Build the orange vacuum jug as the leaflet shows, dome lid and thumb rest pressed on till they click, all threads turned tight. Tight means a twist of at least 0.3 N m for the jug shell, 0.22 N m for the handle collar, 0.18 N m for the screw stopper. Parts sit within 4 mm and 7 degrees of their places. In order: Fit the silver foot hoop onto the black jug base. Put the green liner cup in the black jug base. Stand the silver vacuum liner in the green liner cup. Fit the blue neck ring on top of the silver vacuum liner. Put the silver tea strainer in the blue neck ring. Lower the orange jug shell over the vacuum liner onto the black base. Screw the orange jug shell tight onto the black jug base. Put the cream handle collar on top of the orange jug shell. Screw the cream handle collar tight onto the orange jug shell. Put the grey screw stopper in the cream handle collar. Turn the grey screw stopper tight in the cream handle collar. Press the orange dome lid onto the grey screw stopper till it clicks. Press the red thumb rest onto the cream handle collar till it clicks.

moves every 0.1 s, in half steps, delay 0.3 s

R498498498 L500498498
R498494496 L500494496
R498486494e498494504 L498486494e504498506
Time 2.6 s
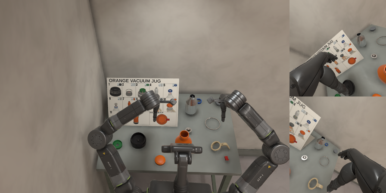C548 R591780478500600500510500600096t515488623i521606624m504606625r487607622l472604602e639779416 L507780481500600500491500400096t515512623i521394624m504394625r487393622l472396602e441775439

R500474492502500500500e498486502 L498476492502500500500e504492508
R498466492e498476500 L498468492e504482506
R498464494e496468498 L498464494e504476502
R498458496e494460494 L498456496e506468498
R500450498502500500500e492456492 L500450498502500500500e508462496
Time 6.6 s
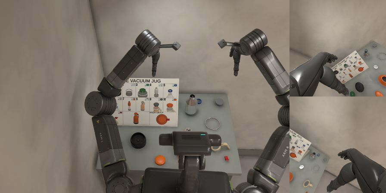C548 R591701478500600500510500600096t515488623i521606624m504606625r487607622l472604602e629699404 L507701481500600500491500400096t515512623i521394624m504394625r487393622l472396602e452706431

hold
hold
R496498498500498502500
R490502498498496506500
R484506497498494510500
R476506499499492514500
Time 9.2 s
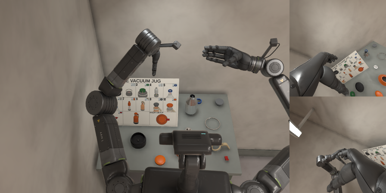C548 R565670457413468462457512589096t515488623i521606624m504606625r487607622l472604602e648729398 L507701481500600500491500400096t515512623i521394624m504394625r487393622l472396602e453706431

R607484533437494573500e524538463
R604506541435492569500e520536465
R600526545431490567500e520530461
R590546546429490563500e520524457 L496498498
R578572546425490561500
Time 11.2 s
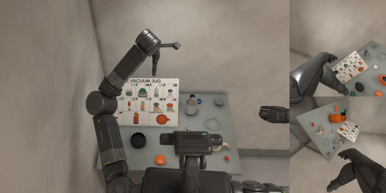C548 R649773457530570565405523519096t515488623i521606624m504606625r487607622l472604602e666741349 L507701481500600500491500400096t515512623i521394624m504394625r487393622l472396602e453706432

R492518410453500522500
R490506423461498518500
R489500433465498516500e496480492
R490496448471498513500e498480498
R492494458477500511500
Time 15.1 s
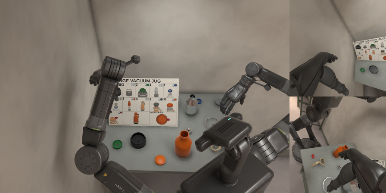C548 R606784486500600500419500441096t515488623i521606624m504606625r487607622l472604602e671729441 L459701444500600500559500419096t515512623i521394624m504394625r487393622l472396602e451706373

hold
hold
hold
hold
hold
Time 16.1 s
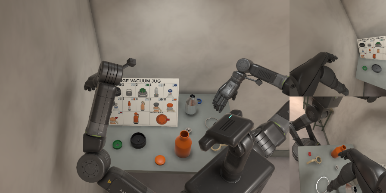C548 R600784491500600500423500436096t515488623i521606624m504606625r487607622l472604602e667729453 L456701439500600500564500423096t515512623i521394624m504394625r487393622l472396602e453706366

Ri501500500r500494501l500499501
Ri502500500m501500500r500467498l502482507
Rm502500500r502438474l505451500
Ri502500500r502444453l507437474
Rr503467451l505455454
Rr502492471l503483458
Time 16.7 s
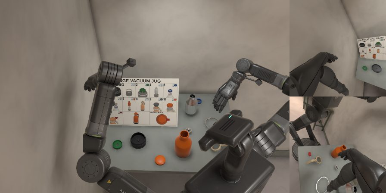C548 R600784491500600500423500436096t515488623i522606624m504606625r488603622l472603603e667729453 L456701439500600500564500423096t515512623i521394624m504394625r487393622l472396602e453706366

Rl500499479
Rl501500496
R498510502500502500500r500501496l501500497
R495538512500504500500
R493566524500508500500l500500498
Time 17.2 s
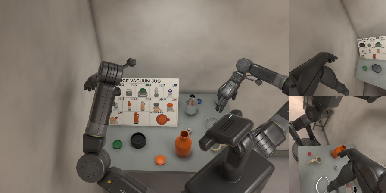C548 R600784491500600500423500436096t515488623i524605624m506606625r490539570l478539562e667729453 L456701439500600500564500423096t515512623i521394624m504394625r487393622l472396602e453706366

R489586532500510500500
R488596536500514500500
R488598534500516502500
R488600534502516502500l500501500
R489600532502516500500
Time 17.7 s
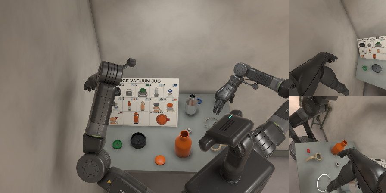C548 R599794495500600499420499439096t515488623i524605624m506606625r490540567l479539560e665737457 L456701439500600500564500423096t515512623i521394624m504394625r487393622l472396602e453706366

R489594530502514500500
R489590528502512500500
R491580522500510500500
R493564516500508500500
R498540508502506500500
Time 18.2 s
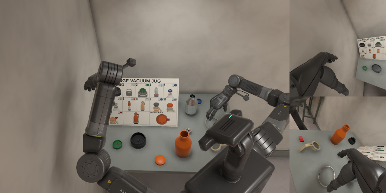C548 R595823505498600499412498452096t515488623i524605624m506606625r490540566l479539560e658755461 L456701439500600500564500423096t515512623i521394624m504394625r487393622l472396602e453706366

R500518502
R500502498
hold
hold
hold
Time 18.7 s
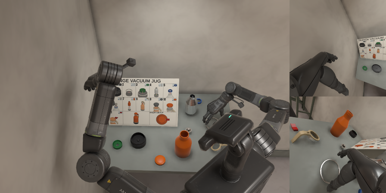C548 R594839509498600499409498458096t515488623i524605624m506606625r490540566l479539560e652765462 L456701439500600500564500423096t515512623i521394624m504394625r487393622l472396602e453706366

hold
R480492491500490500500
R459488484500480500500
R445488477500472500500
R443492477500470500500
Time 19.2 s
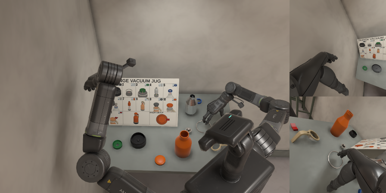C548 R594838509498600499409498458096t515488623i524605624m506606625r490540566l479539560e652765462 L456701439500600500564500423096t515512623i521394624m504394625r487393622l472396602e453706366

R455502480500474500500
R471512487500482500500
R484510491
hold
hold
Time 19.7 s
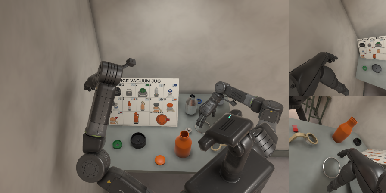C548 R583837506498600499420498440096t515488623i524605624m506606625r490540566l479539560e644770465 L456701439500600500564500423096t515512623i521394624m504394625r487393622l472396602e453706366

hold
R492524494
R484548491e480520501
R486552491
R494536498
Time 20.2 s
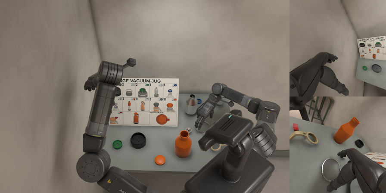C548 R580839504498600499423498436096t515488623i524605624m506606625r490540566l479539560e642772465 L456701439500600500564500423096t515512623i521394624m504394625r487393622l472396602e453706366

R502520498
R502506496
hold
hold
R500500496t500503501i500494501m500496501
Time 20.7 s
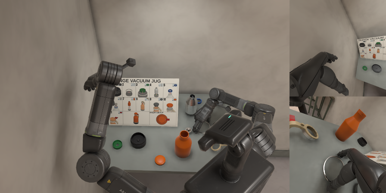C548 R578849504498600498423497436096t515488623i524605624m506607625r490540566l479539560e638776465 L456701439500600500564500423096t515512623i521394624m504394625r487393622l472396602e453706366

R502496496t500505501i500492501m500494500
hold
Ri500495500m500495500
Rt500507501i500495500m500494500
Rt500508501i500495500m500494500
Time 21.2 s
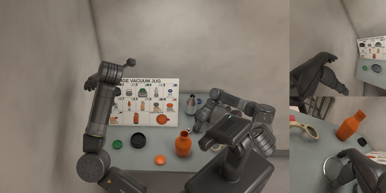C548 R578848504498600499423498436096t515488623i524600625m506605625r490540566l479539560e638776465 L456701439500600500564500423096t515512623i521394624m504394625r487393622l472396602e453706366

Rt500503501i499500500m500494500
R498498498m500494501
Rt501502501i500500501m500494501
Rt501506501i500497500m500499500
Rt500511502i500495501m500497500r500500498l500500499
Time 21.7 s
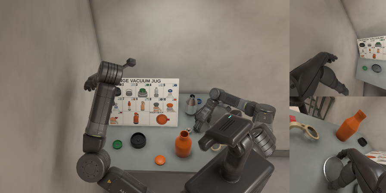C548 R578848503498600499423498436089t514493624i524596625m506597625r490540566l479539560e638776465 L456701439500600500564500423096t515512623i521394624m504394625r487393622l472396602e453706366

Rt500515502i500493500m500495500r500500497l500500497
Rt500515502i500493501m500494500l501500497
R500494498r500500497
R498466496m500494500r500500497l501501498
R488438495l500500498
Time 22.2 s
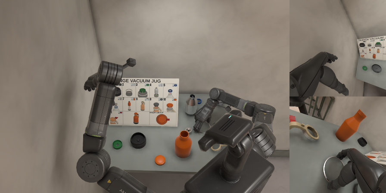C548 R578848504498600498423498436087t515493624i524595625m506596625r490540565l478539559e638776465 L456701439500600500564500423096t515512623i521394624m504394625r487393622l472396602e453706366

R455432488500504500500i499492501r500500497l500500498
R419442478500508500500r500500497l500500498
R399458471500510500500
R393470469500510500500r500501497l500501498
R391478469500510500500e447514514
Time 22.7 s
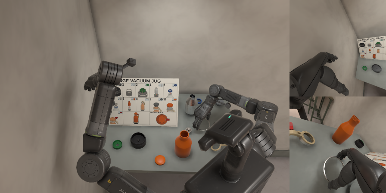C548 R574839503498600499423498437086t515494624i524596625m506595625r490540561l479540555e640773466 L456701439500600500564500423096t515512623i521394624m504394625r487393622l472396602e453706366

R389482471500512502500e441514513
R389484471502514502500r499501499l500501498
R391488469502514500500
R389490469500512500500
R389492469500512500500t500513502r500501499 L500498496
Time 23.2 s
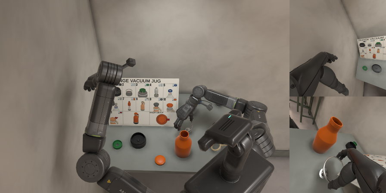C548 R546831496498600498417498445086t515494624i524596625m506595625r490541557l479541552e627776470 L456701439500600500564500423096t515512623i521394624m504394625r487393622l472396602e453706366

R389494469500514502500
R389496469502514502500
R389498469502512500500
R391500471502510500500
R397502471500510502500
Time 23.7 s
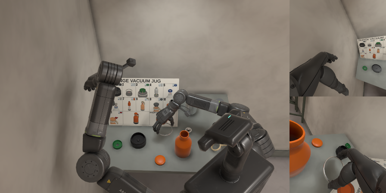C548 R516830488498600498411498455086t514494624i524595625m506595625r490542556l478542551e607781471 L456701439500600500564500423096t515512623i521394624m504394625r487393622l472396602e453706366

R403504474500508502500e413490482
R423508478502506500500
R445510483502504500500
R474508491
R492502496
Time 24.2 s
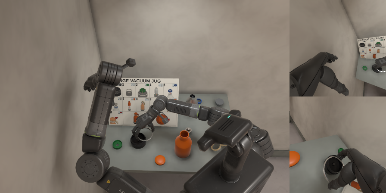C548 R488831481498600498407498464086t514494624i524595625m506595625r490542556l478542551e583781467 L455701439500600500564500423096t515512623i521394624m504394625r487393622l472396602e453706366

hold
hold
hold
hold
R504498500
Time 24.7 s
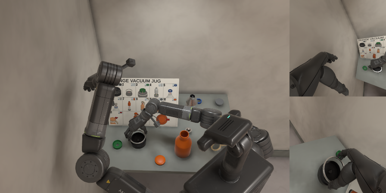C548 R480833479499600499406498465086t514494624i524595625m506595625r490542556l478542551e575780465 L456701439500600500564500423096t515512623i521394624m504394625r487393622l472396602e453706366

hold
hold
hold
R502500500500502502500
R502504502
R502506502498500502500
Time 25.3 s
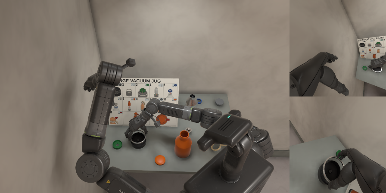C548 R481833480498600499406498465086t514494624i524595625m506595625r490542556l478542551e575780465 L455701439500600500564500423096t515512623i521394624m504394625r487393622l472396602e453706366

R502506502
R502508502498500502500
R502508500
R502510500500500502500
R502508500500500502500
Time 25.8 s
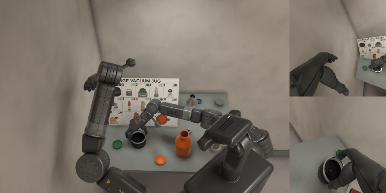C548 R481835480497600498406497466086t514494624i524595625m506595625r490542556l478542551e575781464 L455701439500600500564500423096t515512623i521394624m504394625r487393622l472396602e453706366

R502508498
R502508498
R502508500
R502508500
R502508498
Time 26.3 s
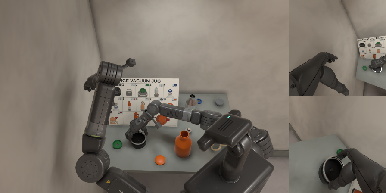C548 R481838481496600497406495466086t514494624i524595625m506595625r490542556l478542551e575782463 L456701439500600500564500423096t515512623i521394624m504394625r487393622l472396602e453706366

R500508498
R500508498
R502506498
R502504498
hold
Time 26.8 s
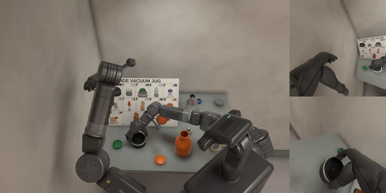C548 R481840481496600497406495466086t514494624i524595625m506595625r490542556l478542551e575783462 L455701439500600500564500423096t515512623i521394624m504394625r487393622l472396602e453706366

hold
Rt500510502i499494501m500495500
R502498498500502500500t500503501i500498500m500498500
Rt500499500i500501500m500501500
R502492500500502502500t500499500i500502500m500502500
R502466500t500499500i500502500m500502500
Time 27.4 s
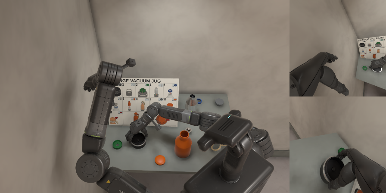C548 R481841481496600498406495466087t514494624i524595625m506595625r490542556l478542551e574783462 L455701439500600500564500423096t515512623i521394624m504394625r487393622l472396602e453706366

R498436498500504500500t500498500i500502500m500503500
R482412495500520500500t501496499i500505500m500508500r500499502l500499502
R464406490500542498500i500506500m500509500r500499504l500499503
R439424485502556498500r500497505l501498506
R419456482502562498500i500503499r500499506l500500504
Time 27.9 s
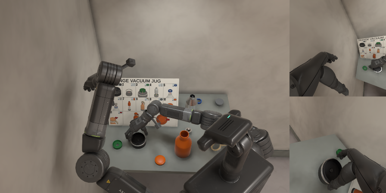C548 R480835481496600498405495468092t514491624i524598625m506598625r490542556l478542551e576782464 L455701439500600500564500423096t515512623i521394624m504394625r487393622l472396602e453706366

R409494480500564498500l500500502
R413522480500564498500r500501503l500500502
R427550483500560498500r500500502
R447568486500554498500r500500502e425492436
R470570491502542498500l500500502e444488449
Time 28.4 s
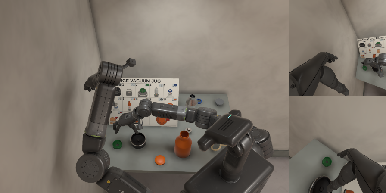C548 R464820478497600500401497516096t515488623i524603625m506606625r490540563l478540556e566776462 L456701439500600500564500423096t515512623i521394624m504394625r487393622l472396602e453706366

R488554497502530500500r500500501e464492464
R500532500e481498481
Rl501499501
hold
hold
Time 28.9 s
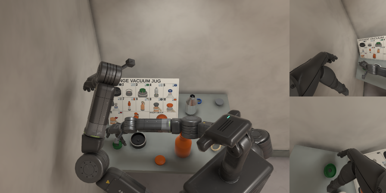C548 R450835475499600501417499555096t515488623i524603625m506606625r490540566l478540559e549774449 L455701439500600500564500423096t515512623i521394624m504394625r487393622l472396602e453706366

R504518502t500503501i500498500m500497500
R506538506t500505501i500496500m500495500e485496483
R506544504500502500500m500495500e481494479
R504532504t500505501i500500499m500495500e481494479
R504518498t500506500i500503498m500495500
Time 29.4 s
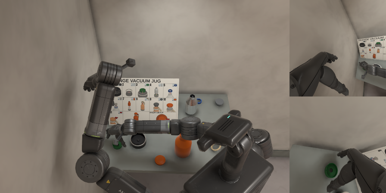C548 R451839475499600501418498557096t515488623i524603625m506606625r490540566l479539560e548774447 L455701439500600500564500423096t515512623i521394624m504394625r487393622l472396602e453706366

Rt500506500m500495500
Ri501509498m500495500
R504496500t500505500m500495500
Rt500506500m500495500
Ri500504499m500495500
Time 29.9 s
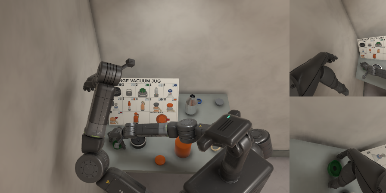C548 R451846476499600501418499557085t515496625i523595627m506598625r490540566l479539560e545774444 L455701439500600500564500423096t515512623i521394624m504394625r487393622l472396602e453706366

Rt500505500m501495500
Rt500505500m501495500
Rt500505500m500495500
Rt500505500m500495500
Rt500504500m500495500
